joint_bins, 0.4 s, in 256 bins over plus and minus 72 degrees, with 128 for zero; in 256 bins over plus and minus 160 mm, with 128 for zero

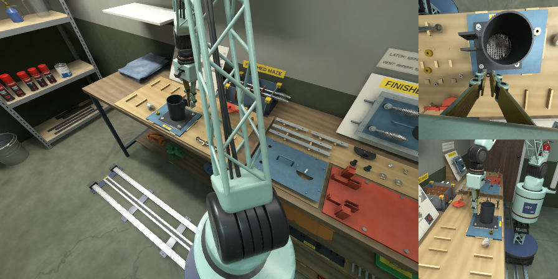R joints 42 35 110 -1 36 -121, 556 -474 83, -2 1 -100, 98 -19 -2, 11. Torso joints 105. Base. Camera 24 145 678, 37 -56 -74, -83 -55 0

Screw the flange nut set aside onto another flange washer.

121 132 117 128 135 79 0 128 128 128 128
